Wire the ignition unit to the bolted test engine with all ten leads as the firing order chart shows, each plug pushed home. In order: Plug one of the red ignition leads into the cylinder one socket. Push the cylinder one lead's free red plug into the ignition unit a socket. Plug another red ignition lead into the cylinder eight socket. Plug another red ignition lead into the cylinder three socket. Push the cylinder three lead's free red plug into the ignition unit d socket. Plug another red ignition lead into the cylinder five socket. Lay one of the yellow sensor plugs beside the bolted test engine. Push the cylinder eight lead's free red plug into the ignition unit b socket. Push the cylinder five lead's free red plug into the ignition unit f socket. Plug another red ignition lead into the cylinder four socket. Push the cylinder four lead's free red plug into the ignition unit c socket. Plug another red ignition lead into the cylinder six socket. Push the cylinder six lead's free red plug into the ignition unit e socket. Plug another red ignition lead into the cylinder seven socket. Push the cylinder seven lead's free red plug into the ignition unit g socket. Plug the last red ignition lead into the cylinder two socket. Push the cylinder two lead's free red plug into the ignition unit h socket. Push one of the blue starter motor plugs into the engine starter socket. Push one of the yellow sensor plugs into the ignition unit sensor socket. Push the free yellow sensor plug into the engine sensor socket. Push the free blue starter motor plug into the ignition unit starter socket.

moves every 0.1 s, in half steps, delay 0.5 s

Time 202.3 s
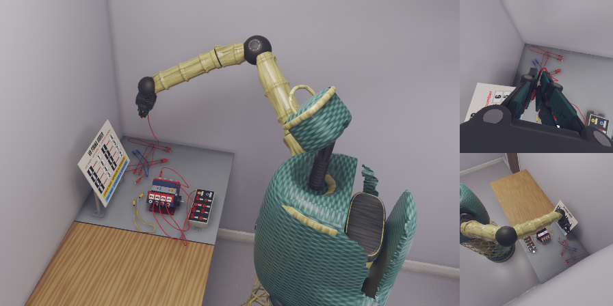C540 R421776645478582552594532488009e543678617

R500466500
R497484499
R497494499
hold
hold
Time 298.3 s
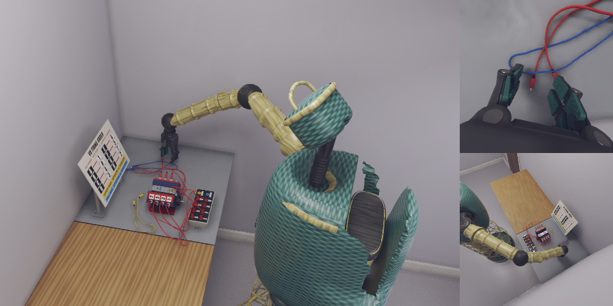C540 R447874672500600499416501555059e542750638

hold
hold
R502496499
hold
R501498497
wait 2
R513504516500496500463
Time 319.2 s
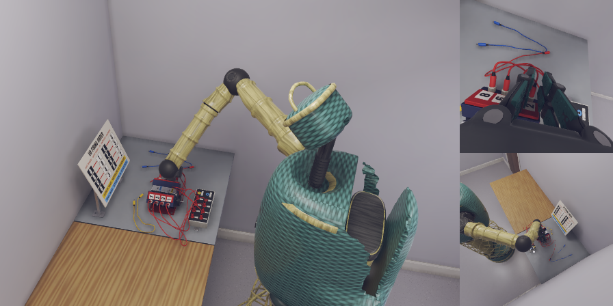C540 R463847615510573568599500486016e530721630

R511490556467440483500
R511494554476436484507
R512498553480432487500e552522516
R512500553480430488506
R512508551481428490500
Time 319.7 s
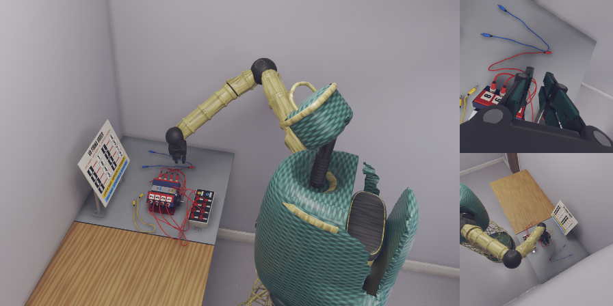C540 R466834629505593537599490512026e562716643

R509518550482426492507
R508538548484426493500
R508560546488424496506
R508582542492424497500
R509598539493424498505
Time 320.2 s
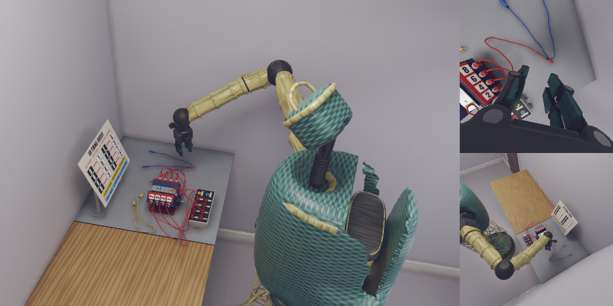C540 R470834644502599517571487569041e575721647

R508602536496430500500
R507600529496438501500
R504588522498454501500
R503572514498470501500
R500550504501484502500
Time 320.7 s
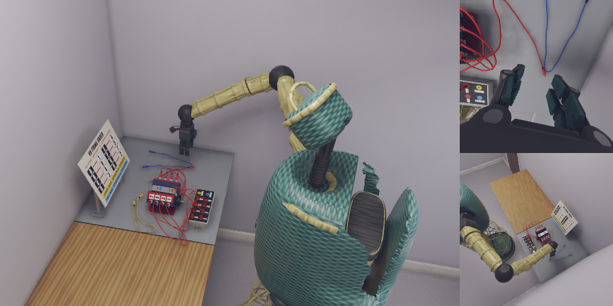C540 R472849656501600504509496599056e574731648

R502530499
R501512497
R501504497
hold
hold
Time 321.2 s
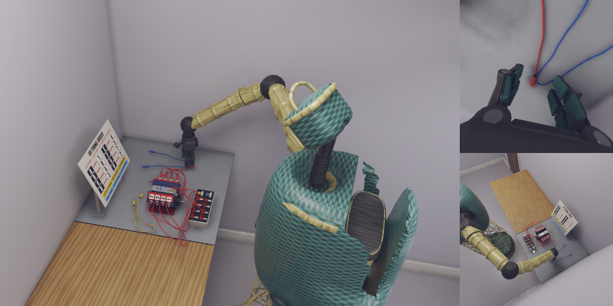C540 R473873663501600500466501594058e567742647

hold
hold
hold
R499496498
hold
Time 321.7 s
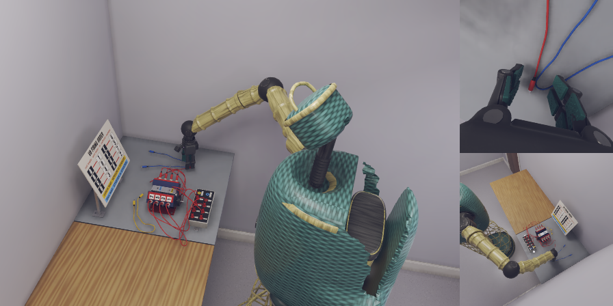C540 R473876663500600501465499594058e567742647

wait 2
R485502512499516503492
R470504527499532503480
R456506537500542504500
R454506542500546506486
R453506544500548506500
R455504544500548506487
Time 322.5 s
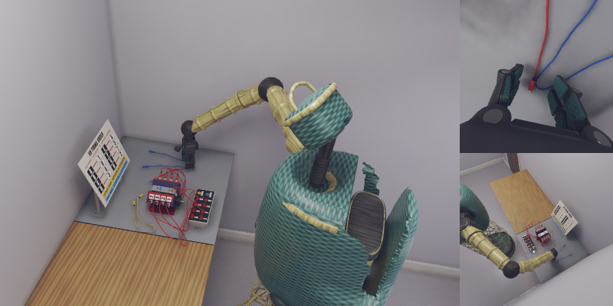C540 R472876664499600500469499595055e566743647

R455506539500544506500
R462510534500538506500
R478514520500524504500
R492516507
R500514500
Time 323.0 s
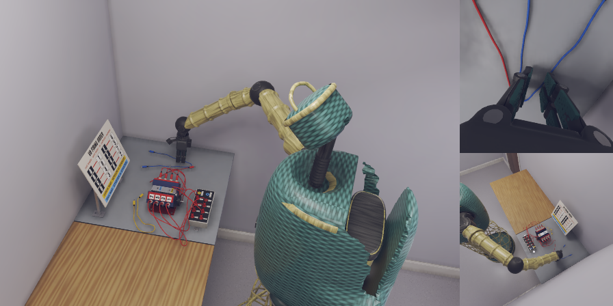C540 R460878675495600501511500599016e555748644

R501508497503500501485
R501504497
hold
hold
hold
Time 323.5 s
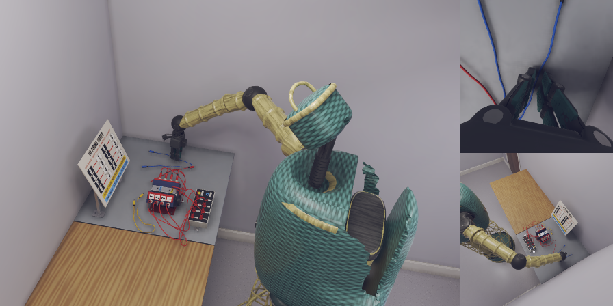C540 R455881680492600501529501596015e549752641

hold
R510492503500496500500
R521482509500492500500
R541480516501488502500
R557484518500484500500
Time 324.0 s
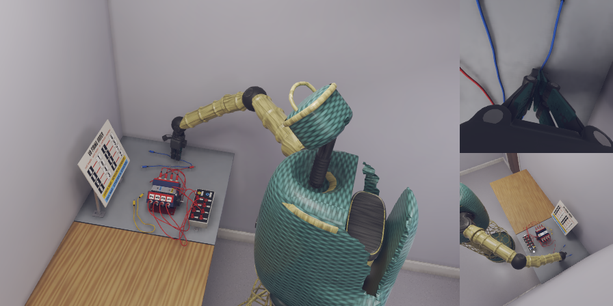C540 R455882680492600502530500596002e549752641

R564496520500482500500
R559506518500482500500
R539512512500488500500
R519514505500494500515
R507510502
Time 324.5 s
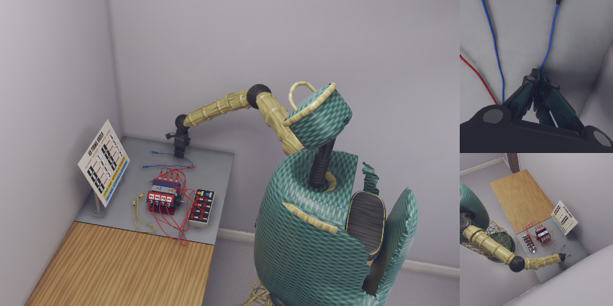C540 R463879683491600502521500598002e558749645

R504504500
hold
R501498497500500500505
R499488496
R498478494499498498510
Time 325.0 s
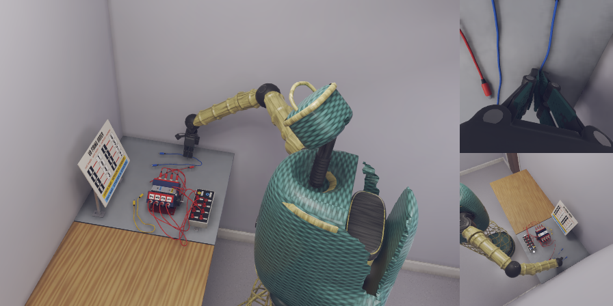C540 R472881686491600501512500599016e565750647

R500474478501488497500
R503476458502478495513
R504484440502468495500
R504492429502462493513
R504496428501460491500
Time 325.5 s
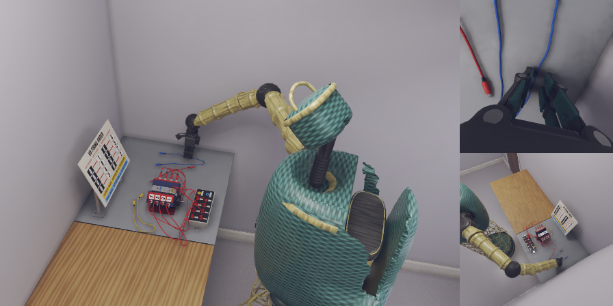C540 R472879686491600501511500599031e566749647

R502498430501460491507
R505498442500468494500
R505500459499476496500
R503500480
R499498492499496498500
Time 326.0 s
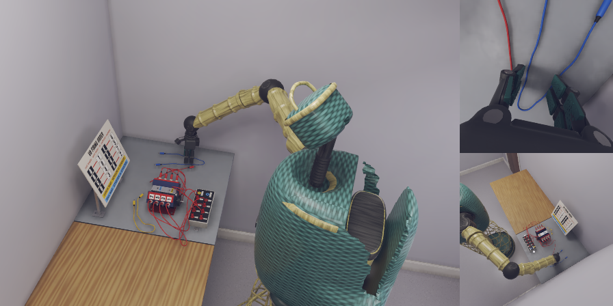C540 R473876671496600501482499598055e567744647

R499498496
hold
hold
hold
R497504499500502500462
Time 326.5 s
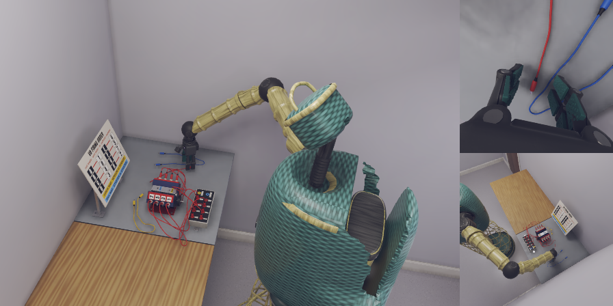C540 R474876662500600500464500593060e567743647

R497508499
R499510498500504500500
R499510498
R499514498
R500518500
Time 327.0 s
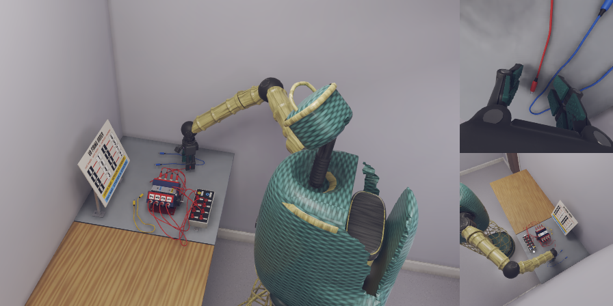C540 R474877662500600500465500594059e566743647

R500518500
R500514500
hold
R501504497500500500490
R501504497500500500490
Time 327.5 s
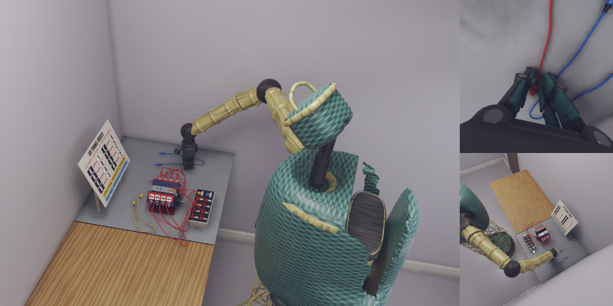C540 R473881662500600500466500594022e564745647

R502504499500500500482
hold
hold
hold
hold
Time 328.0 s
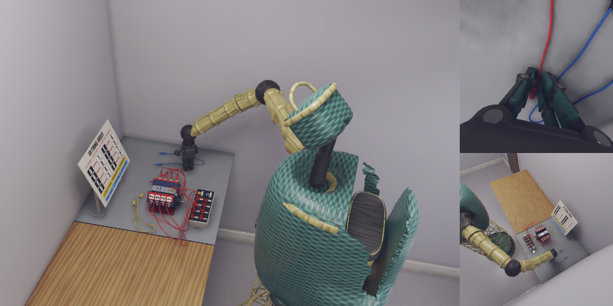C540 R473882662500600500466500594013e563746646

hold
R502494499
R502484499501502502500
R504468499502502506500e529488508
R508454499506504509500e549480511
R520446501514512518500
R529448502522518528500
R532456500523520536500
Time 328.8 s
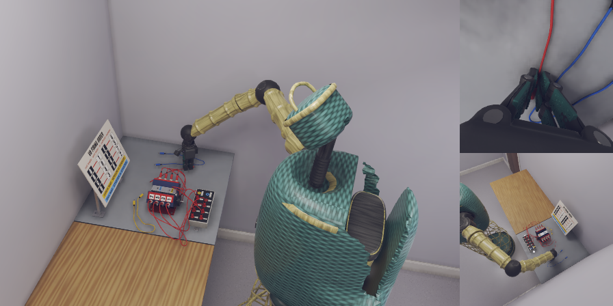C540 R474881662500600500466500594009e565745647

R532466498521520537500e595480507
R532474498519518538500e592498504
R527476492519516538500
R530476484519516538500
R531474479519514538500
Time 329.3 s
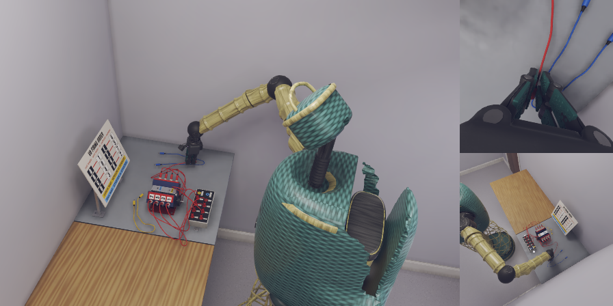C540 R478870663484598513477483596009e585739650

R529474469519512538500
R526476451521510537500
R524476437521508537500
R524474419522506539500
R525474400525504542500
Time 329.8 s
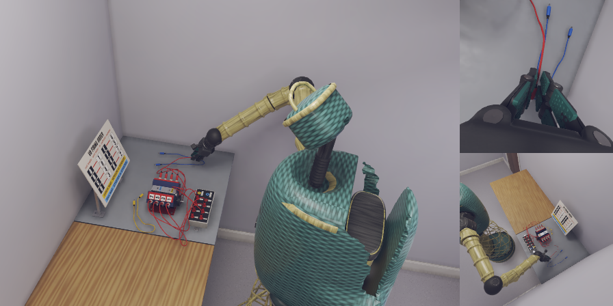C540 R486862661456583535502462593009e610743650

R526476386520500544500
R528482381508496548500
R533494383494486550500
R539504386479476551500
R539514392471468550500
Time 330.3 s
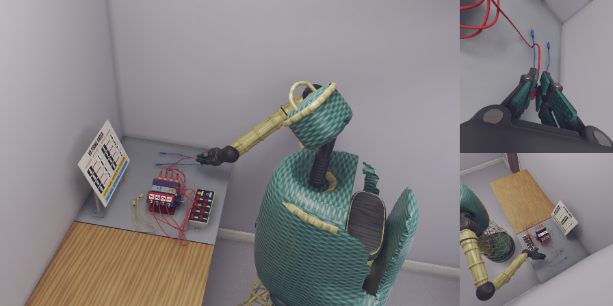C540 R493855644435556552524451583009e618750649

R539520396465464548500
R527528412468466543500
R513536430475472534500e442544501
R496538458483480522500e441544498
R486536482492490512500e449536497
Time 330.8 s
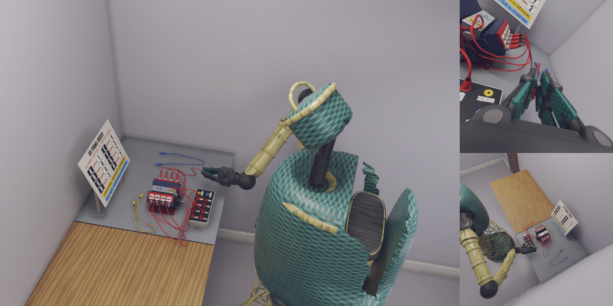C540 R502852613412523542534469589009e615756649

R487528494e460524497
R492522497500500500500e473516498
R495512498
R498504501
hold
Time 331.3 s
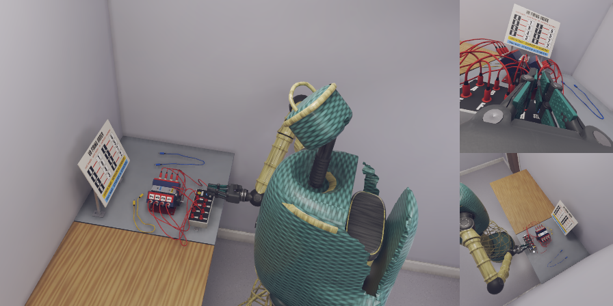C540 R505860595401500516516499599009e602766649

hold
hold
hold
hold
R500500500
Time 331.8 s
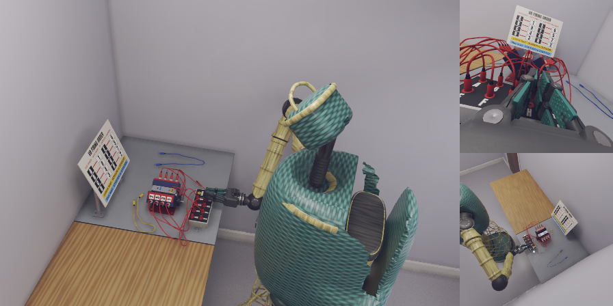C540 R504864595401500515515500599009e599768648

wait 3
R499502498
R499506498
R499508498
R499510498
R499510498
R499512498
R499512498
R499514498
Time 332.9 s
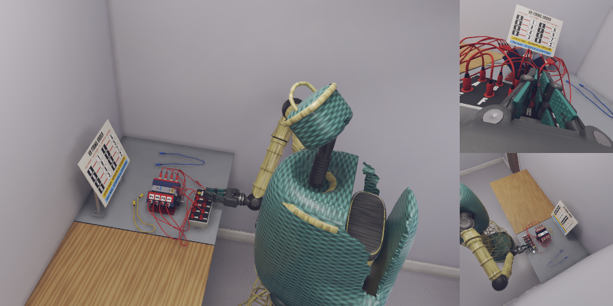C540 R504865595401500515515500599009e598769648

R499516498
R497518499
R497516499
R499500498499500498500
hold
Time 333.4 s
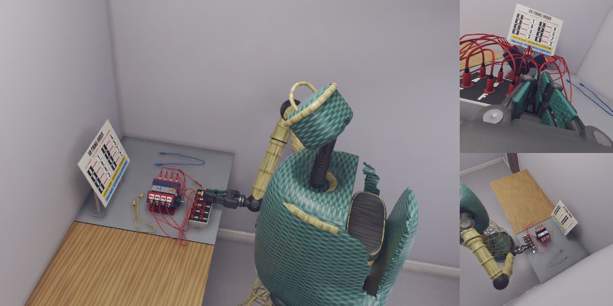C540 R504867595401499515515499599009e596770648

hold
R499500498
hold
hold
R499500498499498498510
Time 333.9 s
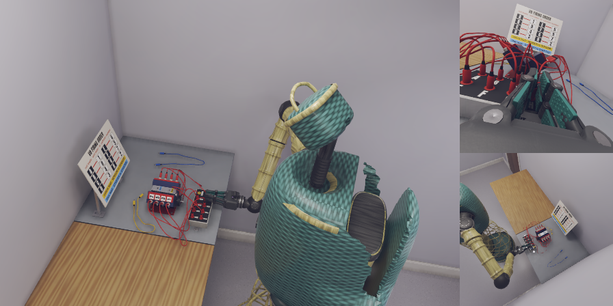C540 R504868595401499515515499599009e595771648

R499500498499498498507
hold
hold
hold
hold
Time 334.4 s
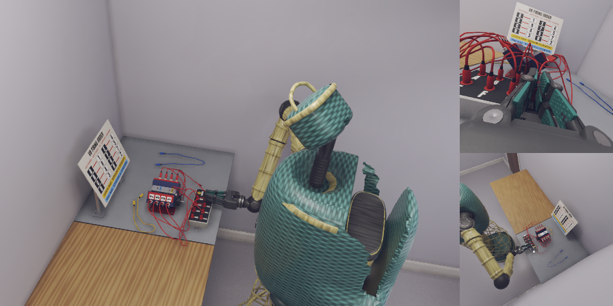C540 R504868595401499515515499599009e595770648

R506498500
R512496497
R525488497
R534476499495500498500
R542458509483500494500
R545444521473502491500
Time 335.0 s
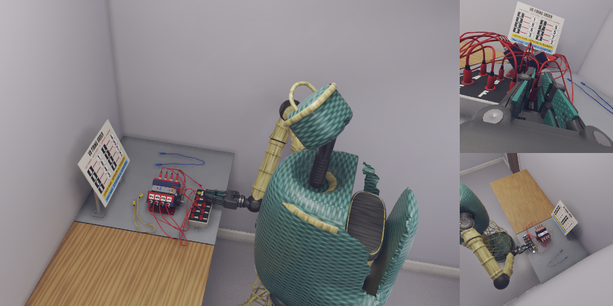C540 R504868595401500515515499599016e596770648

R540444529464502486500
R527448536457504485500
R517452543453506484503
R500460554444510479500
R480470564437514476507
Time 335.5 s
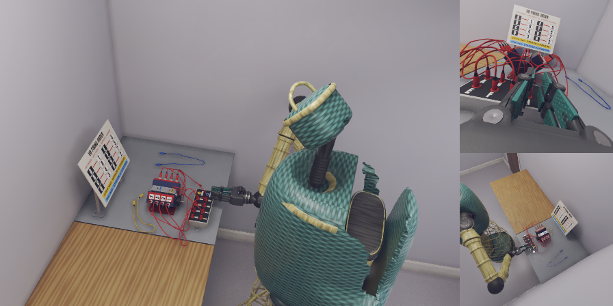C540 R513860597401506515516510598016e613761648

R459482566437518476500
R445492563441520476504e506490500
R443496553451520479500e475486514
R452500543460520481500
R457498539466520484500
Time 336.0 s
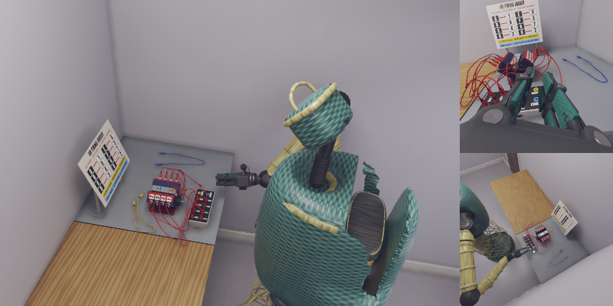C540 R515849610406530515529550581024e650750639

R460498540468520485504
R459500538469520487500
R459500538471522486500
R461500537470522484500
R461500537470524484504
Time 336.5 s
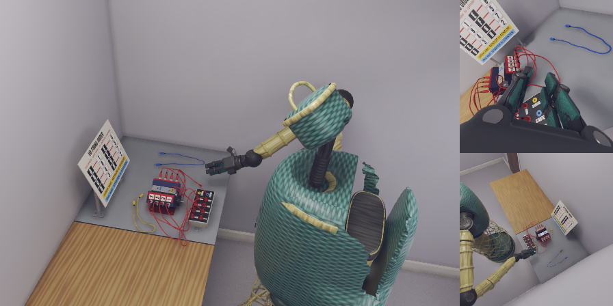C540 R502848624416553513552572546028e646748641

R458500540469528482500
R452500543468530480500
R448500547467532481505
R440502556463542476500
R431504564458552471504e402512518
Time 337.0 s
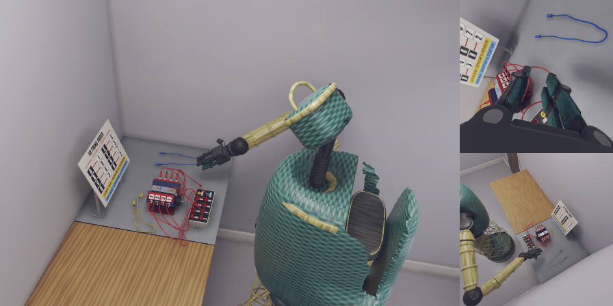C540 R492848635426567511568572513035e637748644

R420510560460556469500
R417520552461560468505
R414530543468562468500
R414540534471564466506
R413546530477566464500
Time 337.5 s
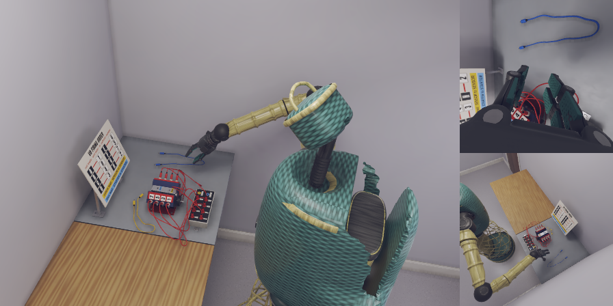C540 R476849649445583509577554465044e617750649

R412548528482566464504e336532471
R420552525487560468500
R435556521493552472500
R455554516498538479500
R471550509501524487500
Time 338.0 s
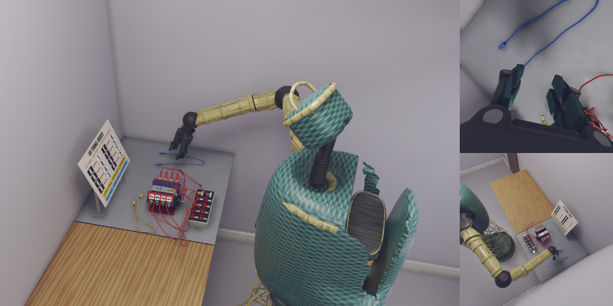C540 R454858661477597503551515415055e578755649

R489540504502512495500
R499526503
R503512503
R502504499502500499500
R499500498
